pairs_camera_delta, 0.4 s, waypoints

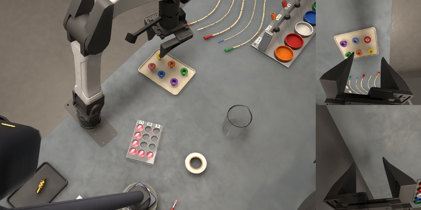R 441 169 803, -1 44 90, -71 -64 30, 75. L -7 -185 987, 1 44 90, -48 -79 39, 75. Camera 909, 0 -45 -89

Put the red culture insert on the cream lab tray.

done
